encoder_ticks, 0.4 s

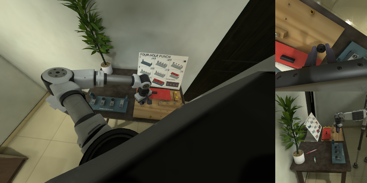R joints -23 99 106 129 93 72 -113, 522 -231 110, 0 0 -100, -13 99 0, 25. Torso joints 670. Camera 235 -35 703, 53 -28 -80, -47 -88 0
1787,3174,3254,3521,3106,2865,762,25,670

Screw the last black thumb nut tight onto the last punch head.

1683,3180,3257,3491,3094,2858,565,15,669
